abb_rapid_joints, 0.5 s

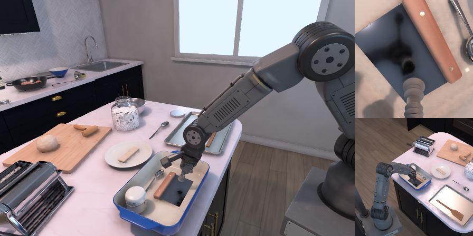R joints -50 32 -21 110 21 25 104, 487 270 43, 25 12 -96, 97 1 25, 40. Torso joints 537. Base. Camera 103 678 542, 63 -65 -43, -72 -69 -2
MoveAbsJ [-50.2,32.2,-20.8,109.8,21.2,25.0,104.5], vmax, fine, tool0;
g_MoveTo 40.0;
Set_torso [536.7];
Set_base [0.0,0.0,0.0];

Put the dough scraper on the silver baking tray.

MoveAbsJ [-50.4,41.7,-21.1,97.8,20.3,38.1,107.9], vmax, fine, tool0;
g_MoveTo 0.0;
Set_base [-0.1,0.2,0.0];
